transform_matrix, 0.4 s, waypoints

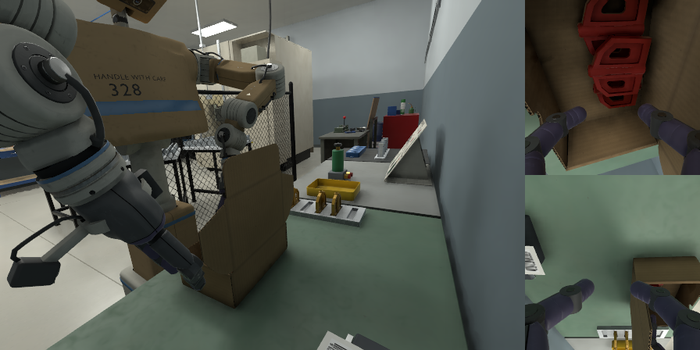R 521 -235 191, 0 43 -91, -100 0 0, 34, tips 0 -26 146, 0 25 147. L 373 6 99, 26 -33 -91, 97 9 24, 50, tips 0 33 146, 0 -33 147. Base. Camera 766 -368 377, -60 76 -26, 79 60 -8
right matrix: 0.000 -1.000 0.001 0.521 -0.905 0.001 0.425 -0.235 -0.425 -0.001 -0.905 0.191; gripper: 0.034; thumb: 0.000 -0.026 0.146; index: 0.000 0.025 0.147
left matrix: -0.003 0.966 0.259 0.373 0.940 0.091 -0.329 0.006 -0.341 0.242 -0.908 0.099; gripper: 0.050; thumb: 0.000 0.033 0.146; index: 0.000 -0.033 0.147
base: 0.000 0.000 0.000

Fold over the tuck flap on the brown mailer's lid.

right matrix: 0.000 -1.000 0.001 0.521 -0.906 0.001 0.424 -0.234 -0.424 -0.001 -0.906 0.191; gripper: 0.035; index: 0.000 0.025 0.146
left matrix: 0.005 0.988 0.155 0.365 0.731 0.102 -0.675 0.099 -0.683 0.117 -0.721 0.187
